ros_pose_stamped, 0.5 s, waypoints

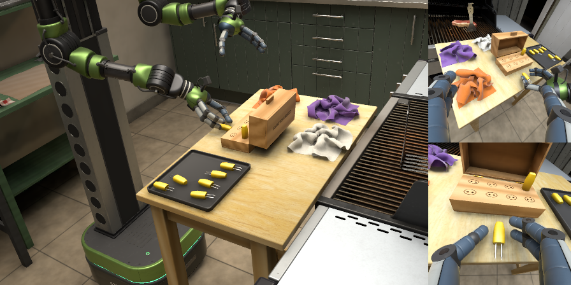R 593 -82 29, 86 -13 -50, 1 -97 26, 32, tips 0 -26 146, 12 23 147, -12 24 147. L 547 142 177, 67 -55 -50, -58 -81 12, 126, tips 0 75 145, 12 -74 147, -12 -74 147. Base. Camera 1309 -1099 687, -52 69 -51, 83 54 -11
right_pose: {position: {x: 0.5926, y: -0.0817, z: 0.0286}, orientation: {x: 0.862, y: 0.068, z: 0.489, w: 0.113}}
right_gripper: {position: 0.0325}
right_thumb: {thumb_x: 0.0000, thumb_y: -0.0263, thumb_z: 0.1461}
right_index: {index_x: 0.0115, index_y: 0.0230, index_z: 0.1465}
right_middle: {middle_x: -0.0115, middle_y: 0.0236, middle_z: 0.1471}
left_pose: {position: {x: 0.5467, y: 0.1415, z: 0.1769}, orientation: {x: 0.833, y: -0.238, z: 0.457, w: 0.201}}
left_gripper: {position: 0.1261}
left_thumb: {thumb_x: 0.0000, thumb_y: 0.0752, thumb_z: 0.1454}
left_index: {index_x: 0.0115, index_y: -0.0741, index_z: 0.1465}
left_middle: {middle_x: -0.0115, middle_y: -0.0741, middle_z: 0.1465}
base: {forward: 0.0000, left: 0.0000, turn_left: 0.000}

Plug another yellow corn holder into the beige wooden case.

right_pose: {position: {x: 0.5974, y: -0.0826, z: 0.0305}, orientation: {x: 0.935, y: 0.034, z: 0.343, w: 0.083}}
right_gripper: {position: 0.0319}
right_thumb: {thumb_x: 0.0000, thumb_y: -0.0250, thumb_z: 0.1460}
right_index: {index_x: 0.0115, index_y: 0.0232, index_z: 0.1466}
right_middle: {middle_x: -0.0115, middle_y: 0.0237, middle_z: 0.1470}
left_pose: {position: {x: 0.5466, y: 0.1415, z: 0.1768}, orientation: {x: 0.833, y: -0.238, z: 0.457, w: 0.201}}
base: {forward: 0.0000, left: 0.0001, turn_left: 0.000}
